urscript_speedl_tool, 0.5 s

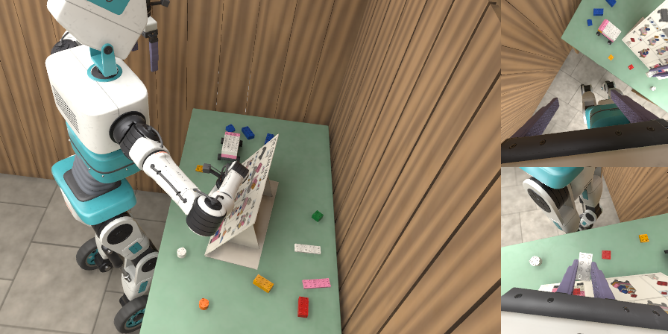R -18 1337 1024, -37 91 18, 43 0 90, 30. L -267 987 1387, 0 100 0, 61 0 -79, 128. Base. Camera 2182, 8 74 67, 99 -11 0

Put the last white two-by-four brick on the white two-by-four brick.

speedl(in_tool([0.057, 0.268, 0.001, 0.12, 0.00, -0.25]), a=5) # right
rq_move(255) # right
speedl(in_tool([0.000, 0.000, 0.000, 0.00, 0.00, 0.00]), a=5) # left
rq_move(0) # left
set_base([0.000, 0.000, 0.000])
